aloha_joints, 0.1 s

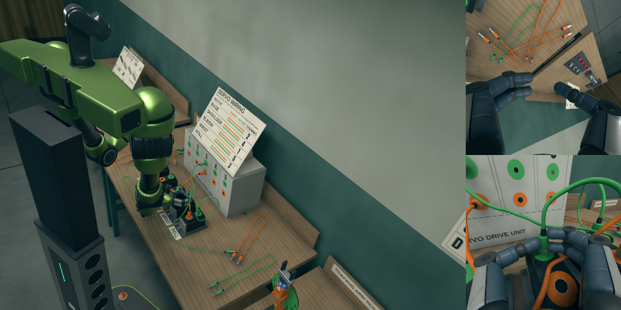R joints -54 14 29 -113 -62 -132, 495 -38 101, 76 -65 -5, -65 -76 9, 7, tips 0 -12 127, 12 12 130, -12 12 130. L joints 6 13 104 -62 -97 -87, 571 422 344, 33 41 -85, -37 88 29, 30, tips 0 24 129, 12 -23 131, -12 -23 131. Torso joints 824. Base. Camera -517 -889 1359, 69 43 -59, 59 -80 11
[0.101, 0.234, 1.813, -1.089, -1.689, -1.525, 0.24, 0.000, 0.024, 0.129, 0.012, -0.023, 0.131, -0.012, -0.023, 0.131, -0.940, 0.253, 0.511, -1.975, -1.078, -2.300, 0.05, 0.000, -0.012, 0.127, 0.012, 0.012, 0.130, -0.012, 0.012, 0.130, 0.824, 0.000, 0.000, 0.000]

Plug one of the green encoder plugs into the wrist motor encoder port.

[0.101, 0.240, 1.805, -1.088, -1.689, -1.524, 0.24, 0.000, 0.024, 0.129, 0.012, -0.023, 0.131, -0.012, -0.023, 0.131, -0.936, 0.276, 0.456, -1.990, -1.083, -2.263, 0.00, 0.000, 0.005, 0.115, 0.012, -0.004, 0.121, -0.012, -0.004, 0.121, 0.823, 0.000, 0.000, 0.000]
